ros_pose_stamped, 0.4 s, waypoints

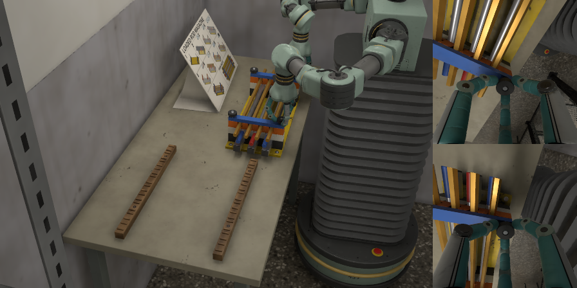R 337 -19 121, -1 0 -100, -92 40 1, 28, tips 0 -21 146, 19 12 146, -19 11 146. L 366 320 121, -1 0 -100, -61 -79 0, 28, tips 0 22 146, 18 -11 146, -19 -10 147. Base. Camera 282 1864 1119, 16 -79 -58, -98 -20 0
right_pose: {position: {x: 0.3368, y: -0.0185, z: 0.1211}, orientation: {x: 0.549, y: -0.836, z: -0.003, w: 0.002}}
right_gripper: {position: 0.0283}
right_thumb: {thumb_x: 0.0000, thumb_y: -0.0214, thumb_z: 0.1458}
right_index: {index_x: 0.0195, index_y: 0.0120, index_z: 0.1462}
right_middle: {middle_x: -0.0191, middle_y: 0.0112, middle_z: 0.1462}
left_pose: {position: {x: 0.3655, y: 0.3202, z: 0.1213}, orientation: {x: -0.947, y: 0.321, z: 0.004, w: 0.001}}
left_gripper: {position: 0.0277}
left_thumb: {thumb_x: 0.0000, thumb_y: 0.0220, thumb_z: 0.1459}
left_index: {index_x: 0.0185, index_y: -0.0113, index_z: 0.1457}
left_middle: {middle_x: -0.0195, middle_y: -0.0101, middle_z: 0.1467}
base: {forward: 0.0000, left: 0.0000, turn_left: 0.000}

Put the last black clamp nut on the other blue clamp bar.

right_pose: {position: {x: 0.3372, y: -0.0187, z: 0.1214}, orientation: {x: 0.877, y: -0.480, z: -0.002, w: 0.005}}
right_gripper: {position: 0.0344}
right_thumb: {thumb_x: 0.0000, thumb_y: -0.0244, thumb_z: 0.1458}
right_index: {index_x: 0.0215, index_y: 0.0130, index_z: 0.1462}
right_middle: {middle_x: -0.0221, middle_y: 0.0132, middle_z: 0.1462}
left_pose: {position: {x: 0.3673, y: 0.3195, z: 0.1219}, orientation: {x: -0.987, y: -0.161, z: 0.004, w: -0.001}}
left_gripper: {position: 0.0338}
left_thumb: {thumb_x: 0.0000, thumb_y: 0.0250, thumb_z: 0.1459}
left_index: {index_x: 0.0205, index_y: -0.0133, index_z: 0.1457}
left_middle: {middle_x: -0.0225, middle_y: -0.0110, middle_z: 0.1467}
base: {forward: 0.0000, left: -0.0001, turn_left: 0.000}
